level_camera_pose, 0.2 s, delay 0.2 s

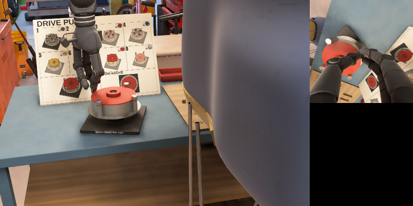R -203 413 1062, 1 100 0, -63 0 78, 0, tips 0 -12 178, 15 8 178, -15 12 179. Camera 534, -1 42 91, 100 2 0
R449603515501600500437500578000t500500500i500500500m500500500

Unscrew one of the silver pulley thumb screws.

R450604515501600500408501539000t500506497i500498499m500495498
